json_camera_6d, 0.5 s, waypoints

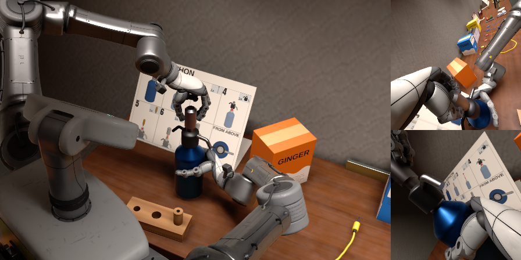R -41 95 1578, -98 1 22, 17 -63 76, 72, tips 11 4 133, 25 95 135, 8 89 137, -10 96 132. L -12 -42 1458, -3 76 65, -96 17 -23, 30, tips 14 -25 134, 26 -71 135, 7 -72 135, -11 -47 60. Base. Camera 1212, 3 -77 -64
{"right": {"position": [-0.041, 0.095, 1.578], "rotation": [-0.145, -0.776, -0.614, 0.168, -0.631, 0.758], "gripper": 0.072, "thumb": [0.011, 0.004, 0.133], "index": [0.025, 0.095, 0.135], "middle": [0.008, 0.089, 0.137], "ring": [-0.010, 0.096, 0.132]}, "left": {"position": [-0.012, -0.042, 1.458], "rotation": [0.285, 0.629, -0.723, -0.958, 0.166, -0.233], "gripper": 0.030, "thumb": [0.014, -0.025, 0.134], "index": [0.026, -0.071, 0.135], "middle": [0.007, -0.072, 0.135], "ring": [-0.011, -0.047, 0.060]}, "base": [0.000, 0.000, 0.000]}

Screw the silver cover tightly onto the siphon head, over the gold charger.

{"right": {"position": [-0.040, 0.095, 1.577], "rotation": [-0.156, -0.776, -0.612, 0.167, -0.631, 0.758], "gripper": 0.057, "thumb": [0.002, 0.031, 0.130], "index": [0.024, 0.074, 0.136], "middle": [0.007, 0.068, 0.131], "ring": [-0.010, 0.090, 0.132]}, "left": {"position": [-0.013, -0.045, 1.454], "rotation": [0.888, 0.315, -0.335, -0.458, 0.554, -0.695], "gripper": 0.046, "thumb": [0.013, -0.019, 0.134], "index": [0.026, -0.082, 0.135], "middle": [0.007, -0.081, 0.135], "ring": [-0.011, -0.044, 0.066]}, "base": [0.000, 0.000, 0.000]}
